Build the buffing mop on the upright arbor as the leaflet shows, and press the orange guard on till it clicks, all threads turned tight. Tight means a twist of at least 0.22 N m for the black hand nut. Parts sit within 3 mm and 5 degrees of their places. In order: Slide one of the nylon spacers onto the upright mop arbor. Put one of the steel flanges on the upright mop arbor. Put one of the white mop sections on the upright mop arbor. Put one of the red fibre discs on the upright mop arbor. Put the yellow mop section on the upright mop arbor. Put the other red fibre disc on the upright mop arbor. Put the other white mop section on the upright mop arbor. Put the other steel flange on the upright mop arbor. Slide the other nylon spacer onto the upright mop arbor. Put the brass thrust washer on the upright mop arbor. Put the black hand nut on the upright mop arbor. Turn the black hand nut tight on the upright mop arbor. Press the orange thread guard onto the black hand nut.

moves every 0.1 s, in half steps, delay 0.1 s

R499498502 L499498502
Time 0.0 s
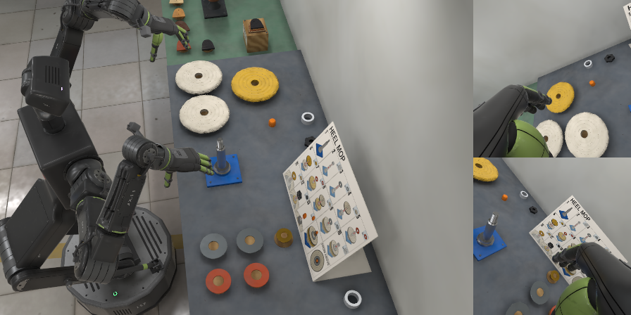C553 R461756427499600500586501550096t515488623i521606624m504606625r487607622l472604602e410753363 L444732526500600500413500450096t515512623i521394624m504394625r487393622l472396602e370718560

B502499495
B508497483
B515494466
B522491451
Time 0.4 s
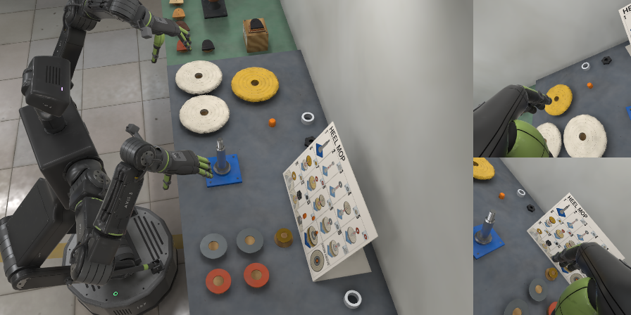C553 R460756424500600500588500547096t515488623i521606624m504606625r487607622l472604602e410753362 L447731523500600500412500453096t515512623i521394624m504394625r487393622l472396602e374718559

B526489441
L505502503 B529487436
B529487434
B528488437
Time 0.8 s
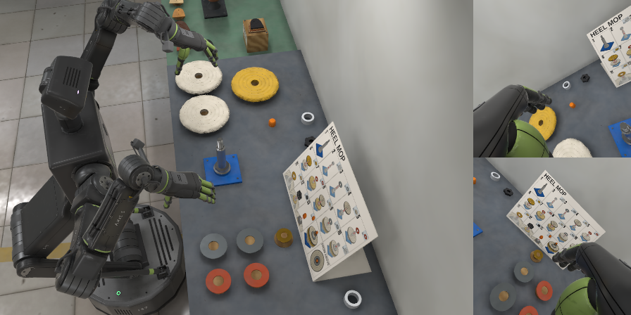C553 R463757406499600500595501531096t515488623i521606624m504606625r487607622l472604602e401753354 L468732506500600500405500470096t515512623i521394624m504394625r487393622l472396602e399718555

B524490445
B519492458
B511495474
B504498490
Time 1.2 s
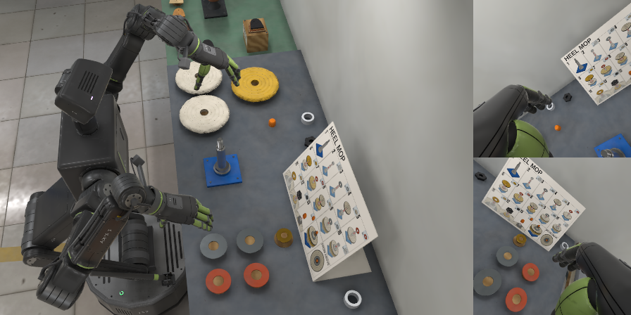C553 R462757390499600500599501516096t515488623i521606624m504606625r487607622l472604602e392753349 L482732489499600500401499485096t515512623i521394624m504394625r487393622l472396602e423718547

hold
hold
hold
hold
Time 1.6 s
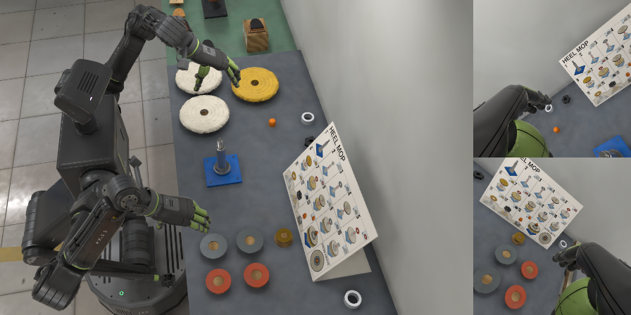C553 R460756390499600500599501515096t515488623i521606624m504606625r487607622l472604602e390753348 L481731488500600500401500486096t515512623i521394624m504394625r487393622l472396602e425718546

hold
hold
hold
hold
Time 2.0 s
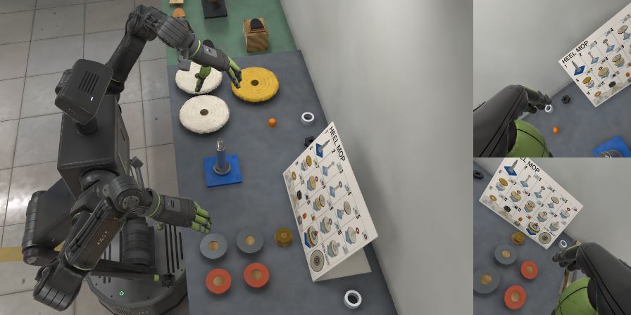C553 R461757390499600500599501515096t515488623i521606624m504606625r487607622l472604602e390753348 L482732488500600500401500486096t515512623i521394624m504394625r487393622l472396602e426718546

hold
Li501500500r500511501l500502501
Li502500500m501500500r500542494l502524507
Lm502500500r502564467l506554496
Li502500500r503553448l507562468
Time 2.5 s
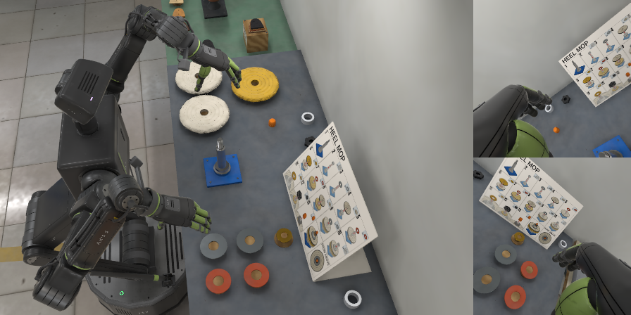C553 R461756390499600500599501515096t515488623i521606624m504606625r487607622l472604602e390753348 L482732488500600500401500486096t515512623i522395624m504394625r487408622l472401605e426718546

Lr502525453l504539454
Ll501512464
Ll500500483
Lt500499500i500501500m500501500r500500497l501500495
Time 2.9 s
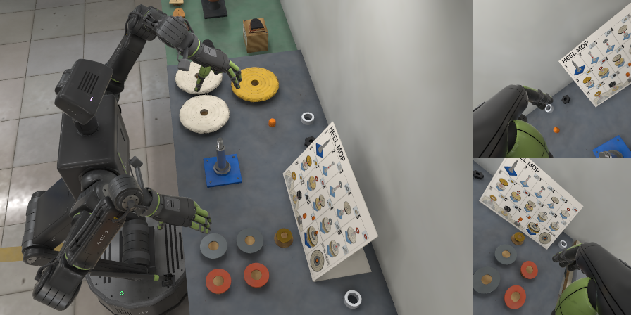C553 R461756390499600500599501515096t515488623i521606624m504606625r487607622l472604602e390753348 L482732488500600500401500486096t515512623i524395624m506394625r490460569l478461566e426718546

L507508508498498499500t500488501i500515501m500512500l501500497
L516520517496496498500l501500498
L530538533493494496500t500486501i500512500m500512500
L543556544488492496500t500494500m500505500
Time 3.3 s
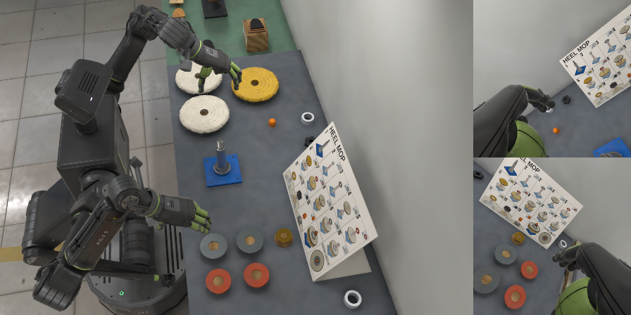C553 R461756390499600500599501515096t515488623i521606624m504606625r487607622l472604602e390753348 L484734489501600499401500484083t515503624i524407626m506403625r490460566l479461560e426719548

L553564551487492496500t500496500m500505500
L555568555487490496500t500495500i500502500m500502500r500499499
L554570554487490494500t500499500i500500501m500502500r500499500e512540553
L553570551487490494500i500500501e509540549
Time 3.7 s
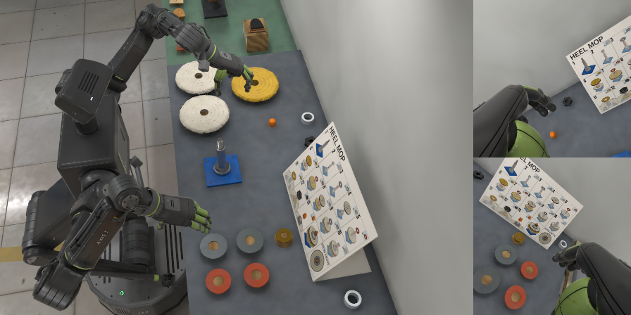C553 R461756390499600500599501515096t515488623i521606624m504606625r487607622l472604602e390753348 L495747499504599490403502478070t515496624i524411625m506410625r490460566l479461560e430727560

L554570554487490494500i500499500e511544546
L554570554487490494500e510546543
L554570554487490494500
L554570554487488494500
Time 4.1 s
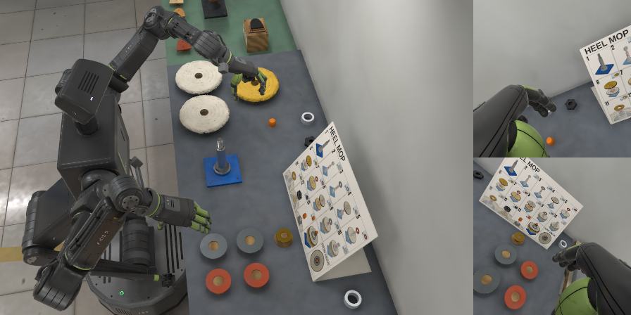C553 R461756390499600500599501515096t515488623i521606624m504606625r487607622l472604602e390753348 L507763510510598481405504470070t515496624i524411626m506410625r490460566l479461560e432737571

L554570554487488496500
L554570554487490496500
L554568554487490494500
L553570556487490494500e502544523
